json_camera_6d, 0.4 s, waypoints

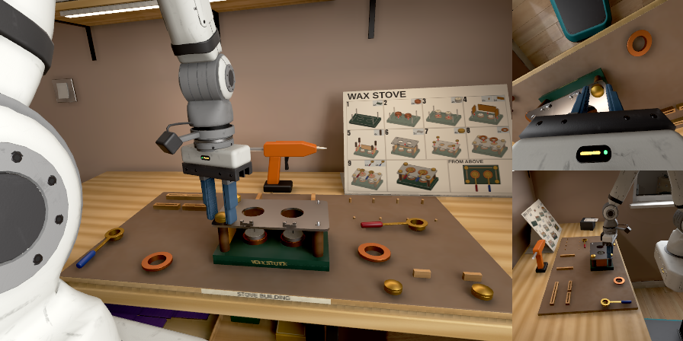R -60 75 530, 6 95 29, -85 -10 52, 30. Base. Camera 329, -6 -95 -30
{"arm": {"position": [-0.060, 0.075, 0.530], "rotation": [-0.527, 0.282, -0.802, -0.848, -0.105, 0.520], "gripper": 0.030}, "base": [0.000, 0.000, 0.000]}

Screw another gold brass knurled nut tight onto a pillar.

{"arm": {"position": [-0.060, 0.075, 0.530], "rotation": [-0.493, 0.286, -0.822, -0.868, -0.094, 0.488], "gripper": 0.000}, "base": [0.000, 0.000, 0.000]}
